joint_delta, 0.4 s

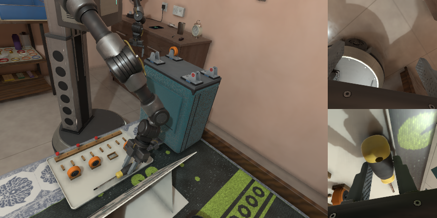R joints 57 26 -125 45 -60 -1 -111, 414 -482 514, -28 -36 -89, 79 -61 -1, 33. L joints 55 96 -123 122 -25 -26 11, 130 525 673, 0 -1 -100, 100 4 0, 110. Torso joints 674. Base. Camera 566 -1012 1217, -6 83 -55, 97 17 15

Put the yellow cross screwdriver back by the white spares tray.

R484502547480484473469467 L501501501501498500500500 T499 B500500500
